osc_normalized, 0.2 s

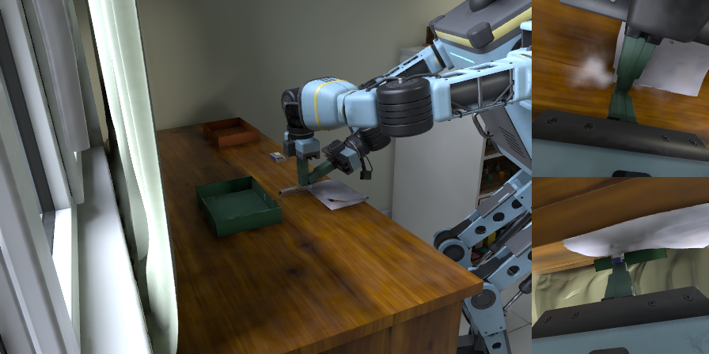R 558 96 38, 83 38 -41, -42 91 0, 0. L 580 107 36, -1 -1 -100, -42 91 -1, 0. Base. Camera 583 1176 492, 8 -92 -38, -100 -6 -6

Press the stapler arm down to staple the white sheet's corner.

[-0.001, 0.000, -0.019, 0.000, 0.000, 0.000, 1.00, 0.001, 0.000, -0.016, 0.000, 0.000, 0.000, 1.00, 0.000, 0.000, 0.000]
